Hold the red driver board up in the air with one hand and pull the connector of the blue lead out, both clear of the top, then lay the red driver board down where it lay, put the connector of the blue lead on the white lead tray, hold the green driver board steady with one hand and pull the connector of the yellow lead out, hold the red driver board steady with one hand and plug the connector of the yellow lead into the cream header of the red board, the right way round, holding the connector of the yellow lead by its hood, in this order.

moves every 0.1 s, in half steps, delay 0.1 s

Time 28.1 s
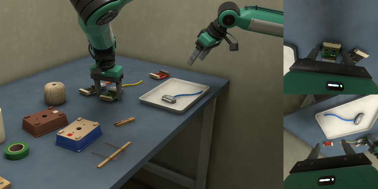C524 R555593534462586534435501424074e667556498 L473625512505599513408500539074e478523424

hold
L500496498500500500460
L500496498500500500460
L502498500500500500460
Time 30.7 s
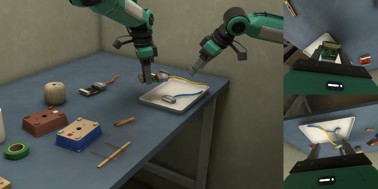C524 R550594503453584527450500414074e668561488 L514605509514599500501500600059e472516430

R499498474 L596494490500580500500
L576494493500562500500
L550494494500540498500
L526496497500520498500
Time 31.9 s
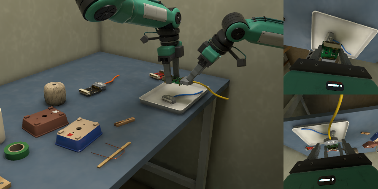C524 R547598501453584527451501413074e667561486 L531604508513599493548500588059e476523436

R489522507
R493516505e489494509
R496510502e494490519
hold
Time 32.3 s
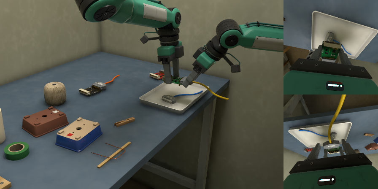C524 R544602503454584528450502413074e663560487 L531604508513599493548500588059e476523436

R502500498
hold
hold
R502498498500500500460
R502498498500500500460
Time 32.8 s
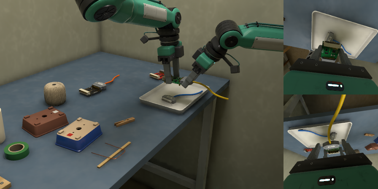C524 R544603502454584528450502413074e663560488 L531604508513599493548500588059e476523436

R502498500500500500460
R504498500500500502490
R504498500500500502490
R504498500500500500490
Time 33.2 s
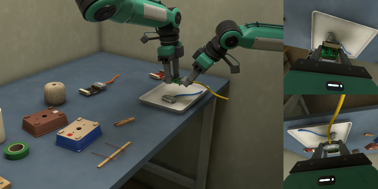C524 R544603502453584528450501413054e663560488 L531604508513599493548500588059e476523436

hold
R502498498
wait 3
R509500495 L498498500502500502500
R515500490498498498500 L494498503502500504500
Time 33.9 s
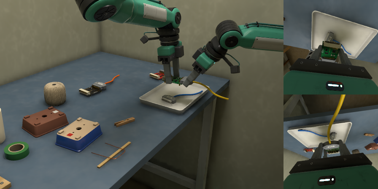C524 R544603502453584528450501413054e663560488 L531604508513599493548500588059e476523436

R519502488498492496500 L491498505
R523502487498488496500 L485496508505500505500
R520502485498504496500
R518502486498520496500 L481496510503500508500
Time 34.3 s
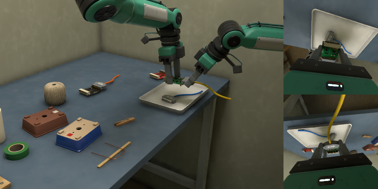C524 R545603502452584526454501411054e665560489 L532604507513599493548500588059e476523436

R518502486498504496500
R521502487497484494500
R521500489497496494500
R519500488498518496500
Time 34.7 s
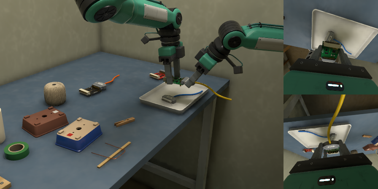C524 R546603502452584526453501412054e666561488 L532604507513599493548500588059e476524436

R515500488500512498500
R505496493500494500500
hold
hold
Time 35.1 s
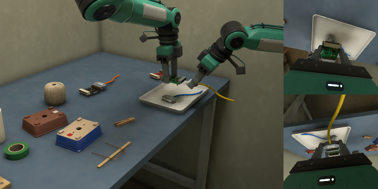C524 R548603500455585527450501413054e667562486 L529604509510599494548500588059e476523437

hold
hold
hold
hold
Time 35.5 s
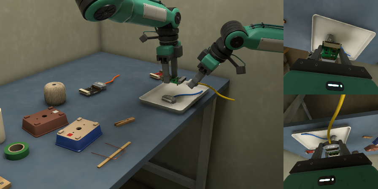C524 R548603500455585527450501413054e667562486 L529604509510599494548500588059e476523437

L488498499500488500500
L472500499500472500500
L446504501500452500500e488480471
Re497496508 L424506503500434500500e488474465
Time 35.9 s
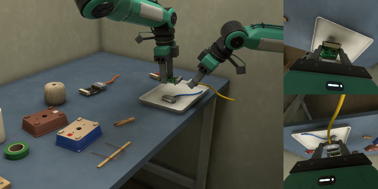C524 R548603500455585527450501413054e667562486 L523605509511599496529500596059e475520433

L408508503500420500500
L402508504500414500500
L400506504502414500500
L400506506502414500500
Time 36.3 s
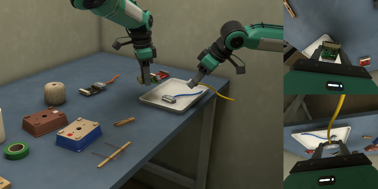C524 R548603500455585527450501413054e667561487 L502607510512599504467500594059e472513426

L400506504500414500500
L402508504500416500500e504504481
L412516503500424500500
L428528501500436500500
